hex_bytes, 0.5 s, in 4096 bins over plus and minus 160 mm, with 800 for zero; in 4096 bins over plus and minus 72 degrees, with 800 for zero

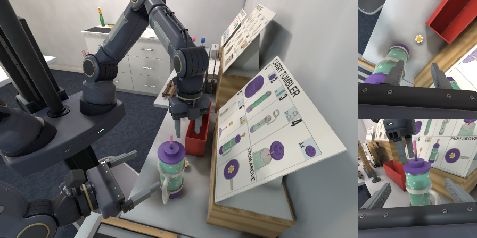R -83 383 244, 78 14 62, 62 0 -78, 110. L 40 375 385, 3 100 -8, 95 0 31, 56. Base. Camera 1388, 2 64 77, 100 -3 0

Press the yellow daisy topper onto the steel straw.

8008008008008008000008D584ADB481A8688E07E4800800800
